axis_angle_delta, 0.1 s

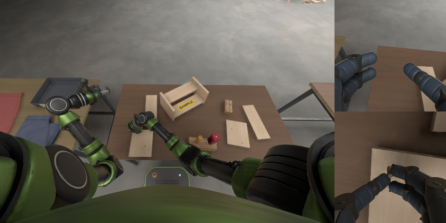R 414 229 62, 4 16 -99, 20 -97 -15, 0, tips 0 -8 146, 12 9 147, -12 5 145. L 552 370 379, 86 0 -51, 0 -100 0, 35, tips 0 27 146, 12 -26 147, -12 -26 147. Base. Head 0 60. Camera 100 2 909, 50 0 -87, 0 -100 0

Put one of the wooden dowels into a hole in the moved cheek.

right position: 0.0 0.0 -0.2; thumb: 0.0 0.3 -0.1; index: 0.0 -0.5 -0.2; middle: 0.0 0.1 0.0
left position: 0.0 0.0 0.0; thumb: 0.0 0.0 0.0; index: 0.0 0.0 0.0; middle: 0.0 0.0 0.0
base: 0.0 0.0 0.0
head: -0.2 0.0
